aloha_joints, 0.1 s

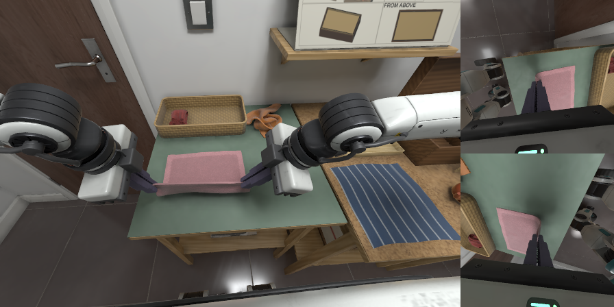R joints 100 52 -104 135 -100 54 -3, 366 -69 894, 21 43 -88, -98 5 -20, 3. L joints 119 50 -119 134 -92 67 -8, 373 168 896, 21 -9 -97, 98 1 21, 3. Torso joints 310. Base. Head -5 50. Camera 146 -7 1274, 64 -6 -77, -9 -100 0
[2.079, 0.881, -2.068, 2.339, -1.600, 1.164, -0.146, 0.02, 1.748, 0.901, -1.813, 2.356, -1.747, 0.949, -0.056, 0.03, 0.310, 0.000, 0.000, 0.000, -0.088, 0.874]

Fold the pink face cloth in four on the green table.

[2.082, 0.835, -2.066, 2.175, -1.525, 1.157, -0.284, 0.01, 1.752, 0.852, -1.783, 2.185, -1.625, 0.952, -0.210, 0.04, 0.309, 0.000, 0.000, 0.000, -0.088, 0.873]
